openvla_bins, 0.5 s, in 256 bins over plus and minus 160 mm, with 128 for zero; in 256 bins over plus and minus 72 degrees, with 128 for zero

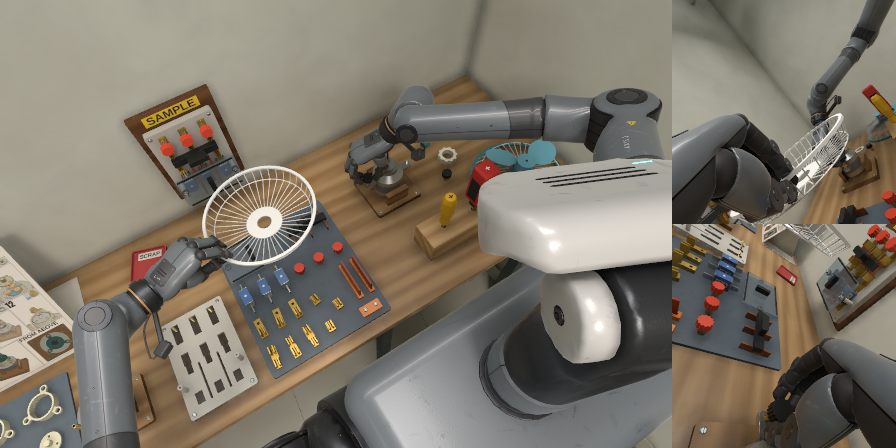R 77 -115 1012, 10 49 86, -99 10 6, 22, tips 17 27 124, 25 66 124, 6 65 124, -13 41 58. L -216 63 794, 50 -12 86, -40 84 35, 0, tips 17 -42 123, 24 -54 124, 6 -51 124, -14 -43 57. Base. Camera 928, -9 -49 -87

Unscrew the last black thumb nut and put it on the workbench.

127 128 127 135 163 191 80 128 126 128 128 130 128 128 132 128 128 128 134 128 128 128 128 128 128 2 128 128 128 128 128 128 128 128 128 128 128 128 128 128 128
